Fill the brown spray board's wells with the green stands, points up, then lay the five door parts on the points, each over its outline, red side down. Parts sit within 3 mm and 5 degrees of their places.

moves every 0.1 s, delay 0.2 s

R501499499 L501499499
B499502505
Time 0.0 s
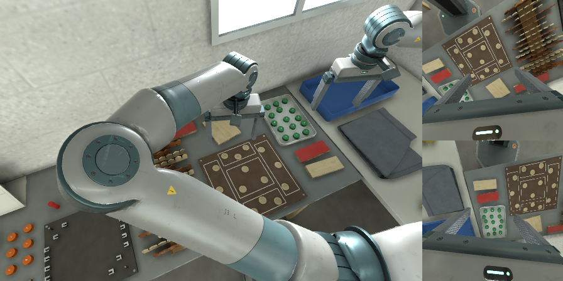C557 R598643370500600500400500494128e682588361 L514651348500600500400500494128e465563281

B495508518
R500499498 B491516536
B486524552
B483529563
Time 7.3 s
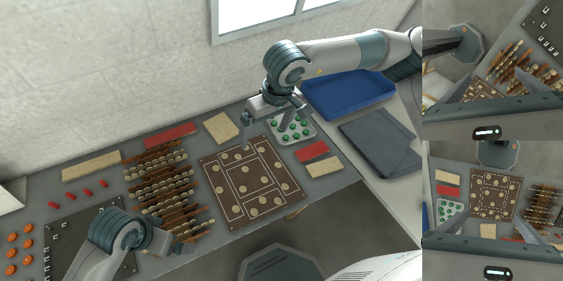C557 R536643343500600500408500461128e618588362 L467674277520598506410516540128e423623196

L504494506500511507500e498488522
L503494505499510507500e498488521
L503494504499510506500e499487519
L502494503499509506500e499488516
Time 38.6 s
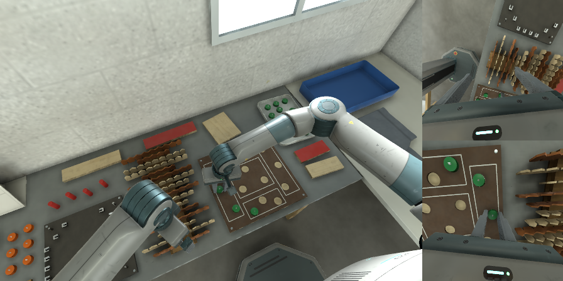C557 R503717329497600499401497484028e586638356 L468668282500600500425500566128e422612211

hold
hold
hold
R501500499500500500514
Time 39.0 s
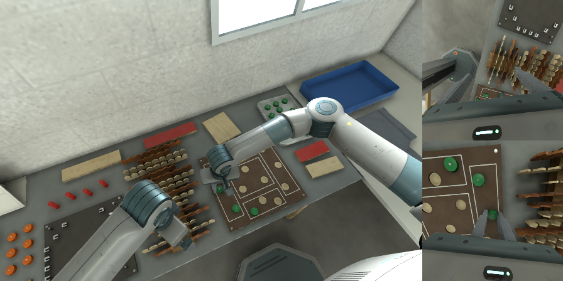C557 R503717329499600500401499484028e584637355 L468668282500600500425500566128e422612211

hold
hold
hold
R501498499
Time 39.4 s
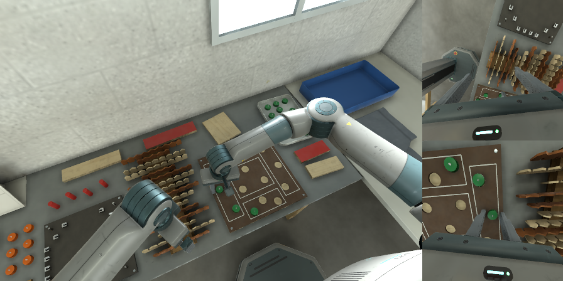C557 R503718329500600500401500484042e584638355 L468669282500600500425500566128e422612211

R501493499
R502488500
R507481504
R515476511500501500500
R528476522500502500500
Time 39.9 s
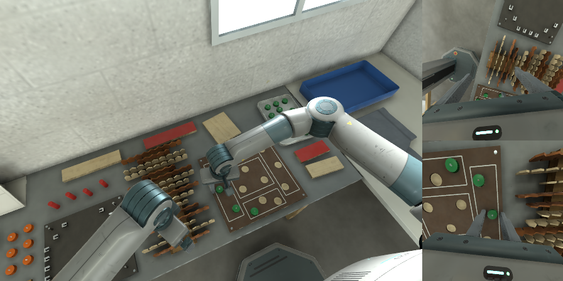C557 R503715329500600500401500484042e584636355 L468669282500600500425500566128e422612211

R541479532500503500500
R551487540500504500500
R557492545500504500500
R559496547500504499500
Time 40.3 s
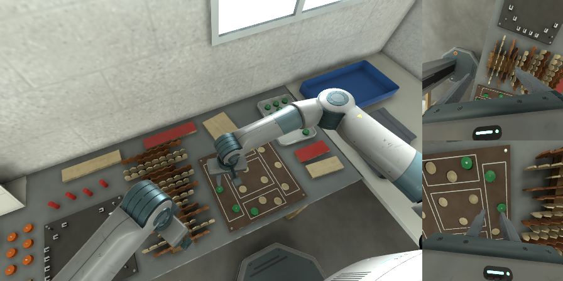C557 R511709335499600500401499486042e591633359 L468669282500600500425500566128e422612211

R560498547500504499500
R560499547500504499500
R560500547
R560499547500503500500
